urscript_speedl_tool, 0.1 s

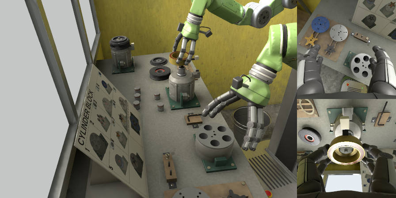R 103 428 922, -34 94 -2, 8 1 -100, 77, tips 19 -48 147, 18 46 146, -18 46 147, -18 -47 147. L 180 438 471, -49 84 -24, -48 -3 87, 126, tips 18 74 147, 18 -74 147, -18 -74 147, -18 74 147. Base. Camera 637, -4 57 82, 100 8 0

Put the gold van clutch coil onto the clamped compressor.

speedl(in_tool([0.041, 0.010, 0.075, 0.00, 0.00, 0.00]), a=5) # right
rq_move(129) # right
set_thumb([0.000, 0.000, 0.000]) # right
set_index([0.000, 0.000, 0.000]) # right
set_middle([0.000, 0.000, 0.000]) # right
set_ring([0.000, 0.000, 0.000]) # right
speedl(in_tool([0.000, 0.000, 0.000, 0.00, 0.00, 0.00]), a=5) # left
rq_move(0) # left
set_thumb([0.000, 0.000, 0.000]) # left
set_index([0.000, 0.000, 0.000]) # left
set_middle([0.000, 0.000, 0.000]) # left
set_ring([0.000, 0.000, 0.000]) # left
set_base([0.000, 0.000, 0.00])
